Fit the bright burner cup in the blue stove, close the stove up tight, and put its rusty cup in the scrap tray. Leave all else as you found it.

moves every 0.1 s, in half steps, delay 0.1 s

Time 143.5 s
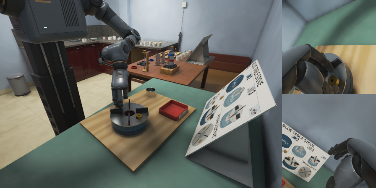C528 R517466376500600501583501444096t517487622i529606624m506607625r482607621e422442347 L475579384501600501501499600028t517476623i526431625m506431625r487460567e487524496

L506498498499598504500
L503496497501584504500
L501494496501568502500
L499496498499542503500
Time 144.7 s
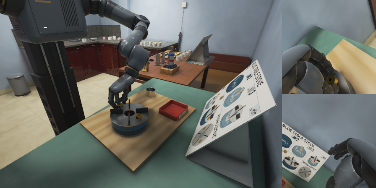C528 R517466376500600501583501444096t517487622i529606623m506607625r482607621e422442347 L475583384500600500579500561021t517473623i525435625m506435625r487460567e499509480

L500502500t499500500i500501500m500501500
Lt500493498i500504498m500504498r500499499
L500502500500496500500t501485495i499507497m500507496r500500497
L502502499500476500500t502481494i499510497m500509496
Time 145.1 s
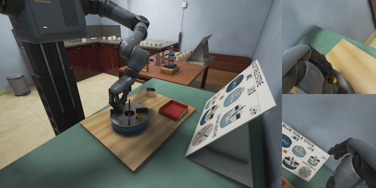C528 R517466376500600501583501444096t517487622i529606623m506607625r482607621e422442347 L475583384500600500579500561018t517471623i525437625m506437625r487460566e499509480

L500500500500452500500r500500497
L500500500499428498500r500500497e475538560
L498500501499412498500r500500497
L498500501497402499500r500500497e437582561
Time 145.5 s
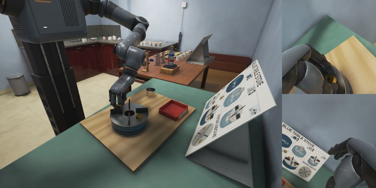C528 R517466376500600501583501444096t517487622i529606623m506607625r482607621e422442347 L475583384500600501556499583016t517470623i525438625m506438624r487460563e497512487

L502502499500398500500
L501502497500394500500m500510495r500499497
L501502497502390499500
L499500498502386499500
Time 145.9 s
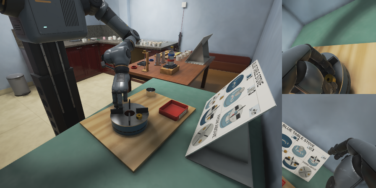C528 R517466376500600501583501444096t517487622i529606623m506607625r482607621e422442347 L475583383499600499476501597014t517469623i525438625m506436625r487459559e476535496

L500500500501386497500m500511495r500499498
L500500500503386497500e408558427
L500498500504386499500
L500498500502386499500e432524401
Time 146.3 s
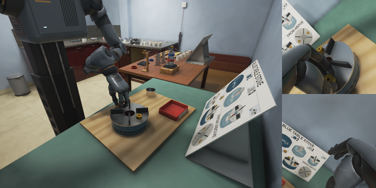C528 R517466375500600501583501444096t517487622i529606623m506607625r482607621e422442347 L475583383499600499417500556014t517468623i525438625m506436625r487458557e460546487

L498498501502386499500
L498496501504400499500
L496496501504422499500e460494423
L494496502502450499500t501492498i500504499m500506498e489490453
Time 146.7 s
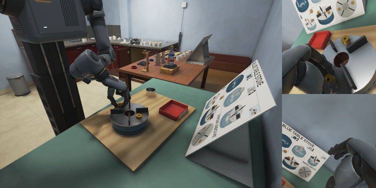C528 R517466375500600501583501444096t517487622i529606623m506607625r482607621e422442347 L476583383500600499402500480014t517469623i525438625m506436625r487458556e445550467

L494496502502478499500t499500500i500501500m500501500
L496496501t500501500i500499500m500499500
Lt500502500i500498500m500498500
Lm500498499
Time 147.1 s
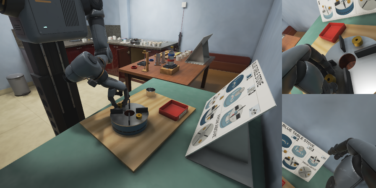C528 R517466376500600501583501444096t517487622i529606624m506607625r482607621e422442347 L476583383501600500409501458017t517470623i525437625m506435626r487458556e444548461

L496498501501500502500t500502500i500498500m500497500
Lt500503500i500497500m500497500
Lt500502500i500497499m500498500
L500500500
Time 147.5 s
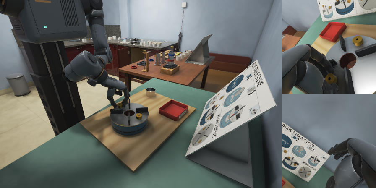C528 R517466376500600501583501444096t517487622i529606623m506607625r482607621e422442347 L475583383500600500409500458024t517473623i525433625m506431625r487458556e444548461

Li500498500r500501503
L500496500500512500500t500501500r500501505
L500486500500534500500t500502500r500501508e528502530
L499482503500560500500e547502553
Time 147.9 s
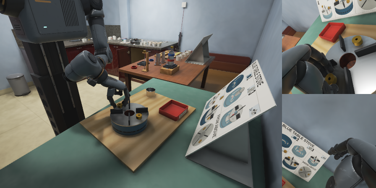C528 R517466375500600501583501444096t517487622i529606624m506607625r482607621e422442347 L475582383500600500407500464026t517473623i526431625m506431625r487459560e446549464

L499482503500586500500t500502501r500500505e562498578
L499486504501602502500e571488591
L499494504501608502500e577476596
L501500502499610503500
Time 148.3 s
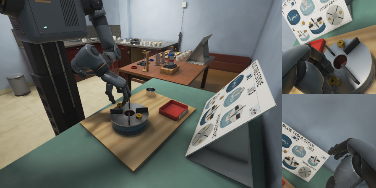C528 R517466376500600501583501444096t517487622i529606623m506607625r482607621e422442347 L475579383500600500402500518028t517476624i526431625m506431625r487459566e457548476

L501500502499608503500
L503498501499608503500e582436568
L503500501499608503500
L503500501499608503500
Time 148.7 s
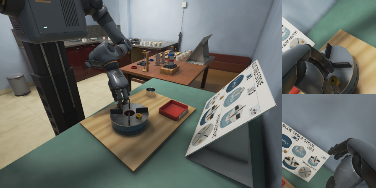C528 R517466376500600501583501444096t517487622i529606624m506607625r482607621e422442347 L475579384500600501445499584028t517476624i526431625m506431625r487459566e473538493

L503500501499608503500
L504498501499606503500
L506498500499602503500
L506498498499592504500
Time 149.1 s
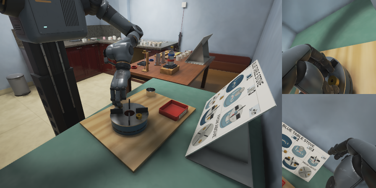C528 R517466376500600501583501444096t517487622i529606623m506607625r482607621e422442347 L475579384501600500531499595028t517476624i526431625m506431625r487459566e495513492

L503496497501574504500
L499496496501552502500
L499496498499526503500
hold
